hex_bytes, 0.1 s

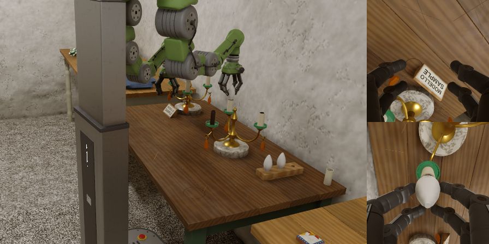R 249 468 1739, 0 100 0, -88 0 -48, 29, tips 18 -22 146, 18 23 146, -18 12 143, -18 -11 143. L -63 562 1984, 0 100 0, -93 0 37, 63, tips 19 40 147, 18 -39 146, -18 -40 147, -18 40 146. Base. Camera 722, 2 34 94, 100 -5 0

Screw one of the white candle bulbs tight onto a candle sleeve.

8017D97FC7FF800A4EE338008008008008008008008008008008008008008008008008008007E9800800800800800800800800800800800800800800800
